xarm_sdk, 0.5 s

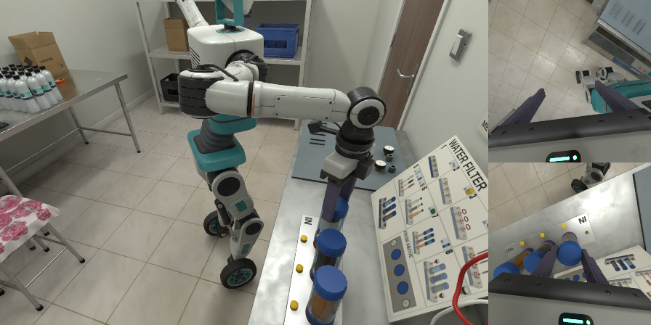R 108 -625 175, -2 0 -100, 93 37 -2, 57. L 223 297 377, 0 0 -100, 0 -100 0, 128. Base. Camera -235 -951 633, 27 76 -59, 93 -36 -3
right.set_servo_cartesian([107.6, -625.4, 175.1, -179.0, -0.3, 111.6])
right.set_gripper_position(377)
left.set_servo_cartesian([223.3, 297.4, 377.0, -180.0, 0.0, 0.0])
left.set_gripper_position(850)
base.move(0.0, 0.0, 0.0)

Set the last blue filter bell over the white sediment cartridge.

right.set_servo_cartesian([107.5, -624.8, 168.0, -179.3, -0.3, 112.0])
right.set_gripper_position(312)
left.set_servo_cartesian([222.8, 297.9, 376.6, -180.0, 0.0, 0.0])
base.move(0.0, 0.1, 0.0)
